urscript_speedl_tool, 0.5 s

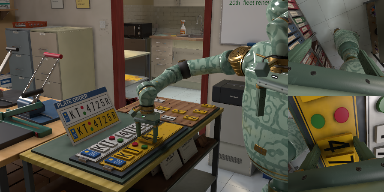R 9 574 1303, 0 100 -2, -83 1 55, 75. L 321 272 723, 0 100 0, -38 0 92, 110. Base. Camera 629, 0 28 96, 100 1 0

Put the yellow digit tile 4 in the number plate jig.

speedl(in_tool([-0.002, 0.000, 0.025, 0.00, -0.01, 0.00]), a=5) # right
rq_move(104) # right
speedl(in_tool([0.000, 0.000, 0.000, 0.00, 0.00, 0.00]), a=5) # left
rq_move(0) # left
set_base([0.000, 0.000, 0.000])
